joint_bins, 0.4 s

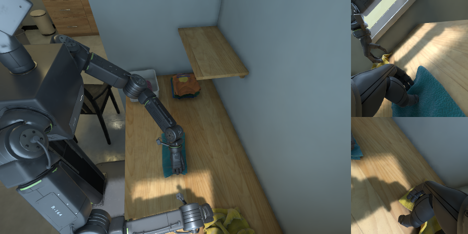R joints 23 36 -17 75 44 -66 -12, 540 -349 56, -20 -5 -98, 94 27 -20, 40, tips 13 13 105, 17 66 105, 3 66 105, -11 66 102, -23 68 92. L joints 52 2 -86 55 84 -41 -46, 469 -125 17, 0 -1 -100, -4 100 -1, 23, tips 13 -20 105, 17 -56 106, 3 -55 105, -10 -57 102, -23 -56 92. Torso joints 812. Base. Camera 417 -461 864, 9 62 -78, 99 -13 2

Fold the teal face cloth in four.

128 128 128 128 128 128 128 127 128 128 128 128 128 128 128 128 128 128 128 128 128 128 128 128 131 128 132 127 128 129 0 128 126 128 128 131 128 128 133 128 128 132 128 128 133 128 128 128 128 128
